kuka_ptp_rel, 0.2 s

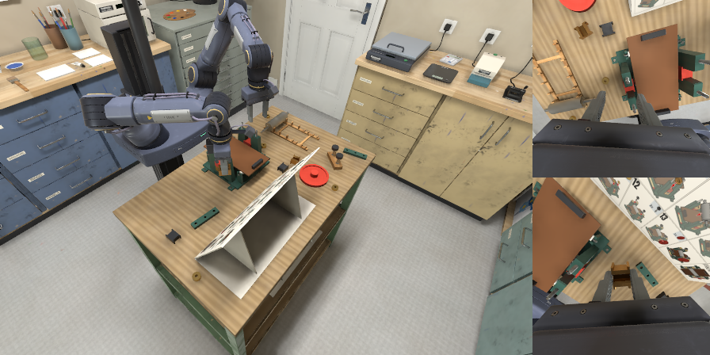R joints 15 50 59 68 -58 95 -10, 558 -148 164, 0 0 -100, 75 -66 0, 29. L joints -15 30 11 78 -24 82 12, 490 99 206, 0 0 -100, -33 -95 0, 52. Torso joints 482. Base. Camera 1024 -538 777, -40 54 -74, 78 63 4

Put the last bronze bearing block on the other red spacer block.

R: PTP_REL {A1 -1.46, A2 -4.18, A3 0.37, A4 4.57, A5 3.65, A6 0.23, A7 17.42}
R: GRIP(18.6)
L: PTP_REL {A1 4.33, A2 4.83, A3 1.33, A4 -5.92, A5 -2.00, A6 0.24, A7 -15.80}
SET_torso({t1 1.6})
